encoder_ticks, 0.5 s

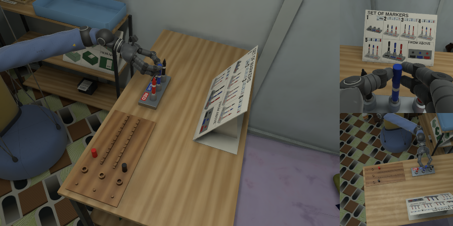R joints 18 -5 -46 81 47 -30 91, 906 141 158, 95 -2 -31, -2 -100 0, 11, tips 0 -16 176, 15 18 177, -15 18 177. Torso joints 877. Base. Camera 1149 -723 886, -12 64 -76, 96 28 8
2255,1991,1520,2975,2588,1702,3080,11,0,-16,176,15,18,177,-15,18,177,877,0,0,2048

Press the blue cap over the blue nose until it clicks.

2258,1992,1519,2996,2599,1677,3061,0,0,11,161,15,-5,168,-15,-5,168,876,0,0,2048
